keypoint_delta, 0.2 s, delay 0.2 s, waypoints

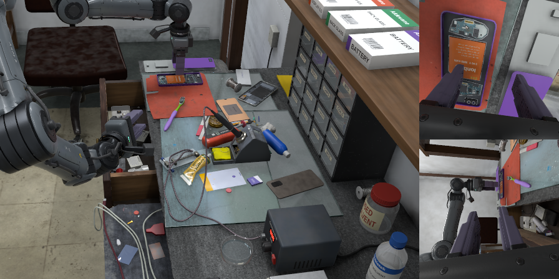R -138 767 1070, 31 12 94, 21 96 -19, 30. L -53 862 1546, -1 100 0, -19 0 98, 74. Base. Camera 902, 4 61 79, 100 -7 0

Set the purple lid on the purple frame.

R500501501501498500501498501 L517498551497500516504500484 B500501500
